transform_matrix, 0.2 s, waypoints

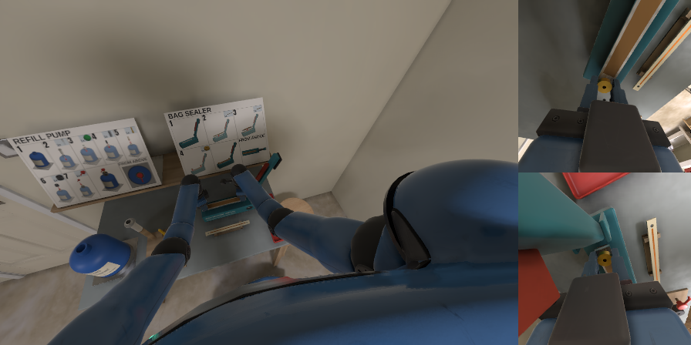R 577 -110 110, 0 0 -100, -96 28 0, 26. L 592 100 111, 0 0 -100, -98 -19 0, 26. Base. Camera 99 -26 968, 56 -21 -80, -35 -94 0
right matrix: -0.276 -0.961 0.002 0.577 -0.961 0.276 0.003 -0.110 -0.004 -0.001 -1.000 0.110; gripper: 0.026
left matrix: 0.191 -0.982 -0.005 0.592 -0.982 -0.191 0.002 0.100 -0.003 0.004 -1.000 0.111; gripper: 0.026
base: 0.000 0.000 0.000

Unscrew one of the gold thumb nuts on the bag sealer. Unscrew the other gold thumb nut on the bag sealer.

right matrix: -0.079 -0.997 0.001 0.578 -0.997 0.079 0.004 -0.110 -0.004 -0.001 -1.000 0.109; gripper: 0.016
left matrix: 0.383 -0.924 -0.005 0.593 -0.924 -0.383 0.001 0.100 -0.003 0.005 -1.000 0.111; gripper: 0.016
